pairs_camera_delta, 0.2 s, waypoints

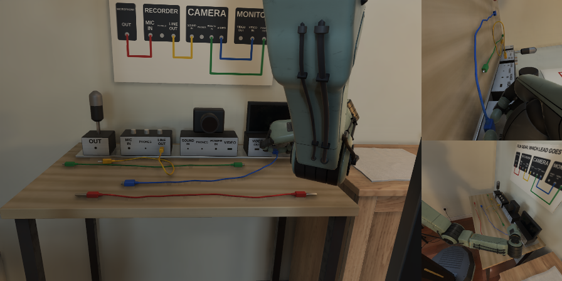R 217 35 1011, -15 47 87, -99 -12 -11, 6, tips 23 38 128, 24 71 130, 8 54 76, -13 52 68. Base. Camera 1163, 3 -95 -30

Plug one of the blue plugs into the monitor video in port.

position x=-1 y=-2 z=+10 rotation rx=+0.2 ry=+0.0 rz=+0.0 grip=-6 thumb thumb_x=+2 thumb_y=+18 thumb_z=-9 index index_x=+3 index_y=-16 index_z=-9 middle middle_x=+0 middle_y=-1 middle_z=+1 ring ring_x=+0 ring_y=+0 ring_z=+0 | base forward=+0 left=+0 turn_left=+0.0
